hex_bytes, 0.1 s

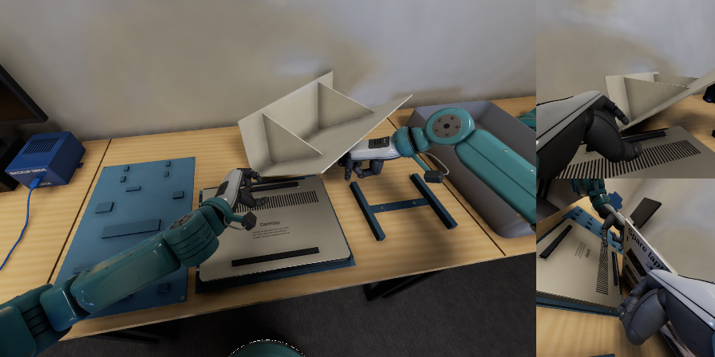R 208 432 361, -13 99 5, -93 -14 35, 0, tips 21 44 80, 17 48 124, 6 44 75. L -18 432 321, 63 68 38, 26 27 -93, 25, tips 15 -19 124, 15 -74 125, 6 -43 74. Base. Camera 529, 0 77 63, 100 0 0

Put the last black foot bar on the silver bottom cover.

800800800800800800FFF8008008008008008008008008008B684E7AF8D67FE833BD7800800800800800800800800800800800800
